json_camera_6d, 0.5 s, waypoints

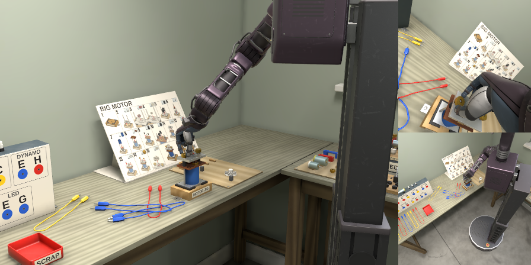R -48 65 1464, 0 96 26, -64 -20 74, 10, tips 13 23 104, 12 56 105, 6 37 62, -8 34 55, -18 33 50. Base. Camera 599, 0 -97 -26
{"arm": {"position": [-0.048, 0.065, 1.464], "rotation": [-0.769, 0.166, -0.617, -0.639, -0.204, 0.742], "gripper": 0.010, "thumb": [0.013, 0.023, 0.104], "index": [0.012, 0.056, 0.105], "middle": [0.006, 0.037, 0.062], "ring": [-0.008, 0.034, 0.055], "little": [-0.018, 0.033, 0.050]}, "base": [0.000, 0.000, 0.000]}

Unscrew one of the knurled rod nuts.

{"arm": {"position": [-0.048, 0.069, 1.465], "rotation": [-0.768, 0.164, -0.619, -0.640, -0.203, 0.741], "gripper": 0.000, "thumb": [0.014, 0.037, 0.100], "index": [0.015, 0.041, 0.101], "middle": [0.006, 0.037, 0.057], "ring": [-0.008, 0.034, 0.052], "little": [-0.017, 0.033, 0.047]}, "base": [0.000, 0.000, 0.000]}
